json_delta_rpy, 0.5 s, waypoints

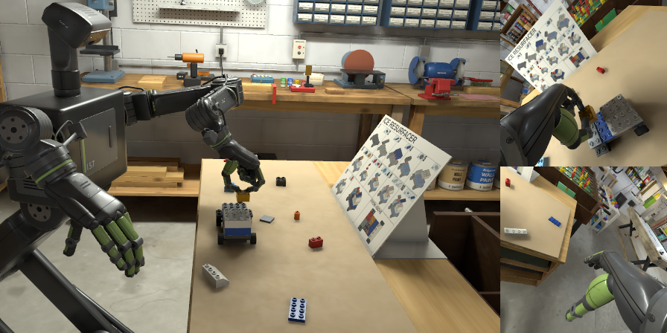R 356 -422 187, 0 0 -100, 100 0 0, 96, tips 15 -12 123, 21 106 124, 4 106 125, -13 107 122, -28 104 102. L 459 60 117, 0 1 -100, -95 -32 0, 8, tips 18 -31 107, 18 -62 108, 6 -45 63, -10 -43 56, -22 -42 51. Base. Camera 710 -975 563, -21 92 -33, 97 24 5

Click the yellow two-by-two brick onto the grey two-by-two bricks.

{"right": {"position": {"x": 0.0, "y": 0.5, "z": 0.8}, "rotation": {"roll": 0.0, "pitch": -0.1, "yaw": 0.0}}, "left": {"position": {"x": 0.3, "y": -6.8, "z": -6.5}, "rotation": {"roll": -0.1, "pitch": -0.1, "yaw": 0.0}, "grip": 0.00, "thumb": {"thumb_x": -0.5, "thumb_y": -4.0, "thumb_z": -2.0}, "index": {"index_x": 0.6, "index_y": 5.1, "index_z": -2.0}, "middle": {"middle_x": 0.0, "middle_y": 1.1, "middle_z": 1.6}, "ring": {"ring_x": 0.0, "ring_y": 0.0, "ring_z": 1.0}, "little": {"little_x": 1.0, "little_y": 1.0, "little_z": 1.0}}}
